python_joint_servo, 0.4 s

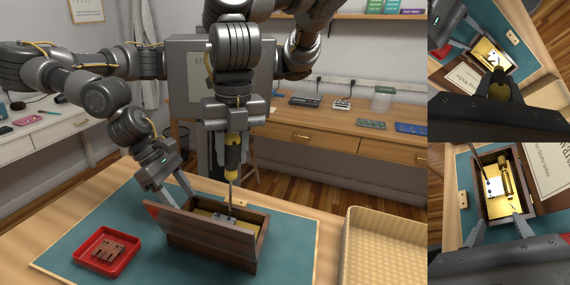R joints 102 36 -106 116 -43 -3 101, 523 -88 82, 21 54 -82, 93 -37 0, 59. L joints 127 -4 -118 74 -71 43 -2, 555 20 218, 1 0 -100, -20 98 0, 32. Torso joints 681. Camera 1002 -7 488, -88 -2 -47, -1 100 -1
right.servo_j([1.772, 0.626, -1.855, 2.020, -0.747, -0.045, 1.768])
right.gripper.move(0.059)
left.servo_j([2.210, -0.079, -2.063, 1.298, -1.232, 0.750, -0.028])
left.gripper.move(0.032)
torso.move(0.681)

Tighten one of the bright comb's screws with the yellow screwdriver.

right.servo_j([1.767, 0.622, -1.859, 2.014, -0.747, -0.044, 1.764])
right.gripper.move(0.060)
left.servo_j([2.203, -0.077, -2.054, 1.297, -1.246, 0.745, 0.953])
left.gripper.move(0.000)
